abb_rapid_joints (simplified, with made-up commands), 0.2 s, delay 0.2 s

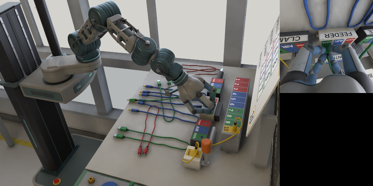R joints -24 49 45 78 -26 23 -53, 802 -60 929, 60 16 -78, 52 66 54, 7, tips 0 -15 155, 22 0 158, 0 11 153, -9 0 152. Torso joints 582. Base. Camera 954 -899 1634, -37 72 -59, 92 38 -12
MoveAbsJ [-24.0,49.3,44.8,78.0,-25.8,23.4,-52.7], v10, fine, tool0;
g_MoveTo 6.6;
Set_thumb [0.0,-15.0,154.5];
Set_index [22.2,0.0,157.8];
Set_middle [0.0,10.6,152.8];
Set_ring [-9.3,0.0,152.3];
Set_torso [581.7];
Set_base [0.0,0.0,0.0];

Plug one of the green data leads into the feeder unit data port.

MoveAbsJ [-24.3,49.9,43.8,79.0,-26.1,23.4,-52.8], v20, fine, tool0;
g_MoveTo 0.0;
Set_thumb [0.0,7.4,140.1];
Set_index [-19.8,0.0,127.8];
Set_middle [0.0,-18.0,130.2];
Set_ring [18.2,0.0,130.6];
Set_base [-0.1,0.0,0.0];
